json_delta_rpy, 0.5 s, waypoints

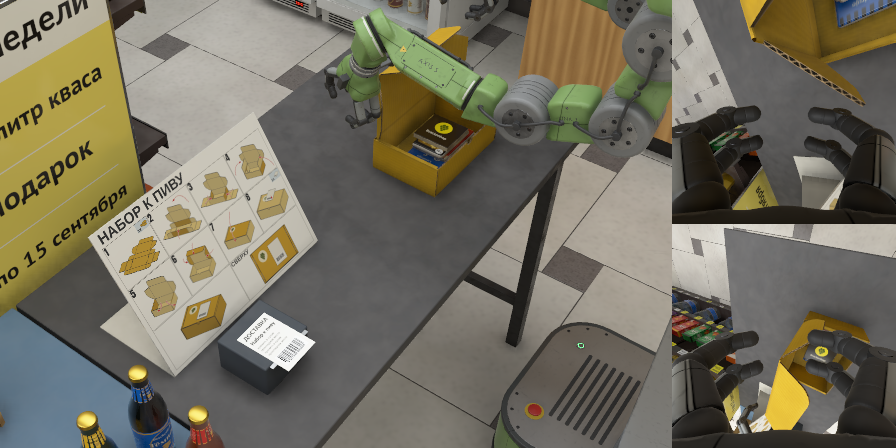R 628 -140 269, 34 16 -93, -90 -22 -37, 48, tips 18 -32 131, 18 32 131, -18 32 131, -18 -32 131. L 665 210 190, 37 -17 -91, -86 29 -41, 46, tips 18 31 131, 18 -31 131, -18 -31 131, -18 31 131. Base. Camera -211 1406 1298, 43 -57 -70, -80 -61 0

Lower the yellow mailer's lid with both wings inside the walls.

{"right": {"position": {"x": 36.6, "y": -17.0, "z": -74.9}, "rotation": {"roll": -0.9, "pitch": -2.8, "yaw": 3.6}, "grip": 0.37, "thumb": {"thumb_x": 0.0, "thumb_y": 1.1, "thumb_z": -1.0}, "index": {"index_x": 0.0, "index_y": -0.8, "index_z": 0.0}, "middle": {"middle_x": 0.0, "middle_y": -1.0, "middle_z": 0.0}, "ring": {"ring_x": 0.0, "ring_y": 1.0, "ring_z": 0.0}}, "left": {"position": {"x": 0.0, "y": -4.6, "z": 0.0}, "thumb": {"thumb_x": 0.0, "thumb_y": -0.6, "thumb_z": 0.7}, "index": {"index_x": 0.0, "index_y": 0.3, "index_z": -0.1}, "middle": {"middle_x": 0.0, "middle_y": 0.7, "middle_z": -0.1}, "ring": {"ring_x": 0.0, "ring_y": -0.3, "ring_z": -0.1}}}
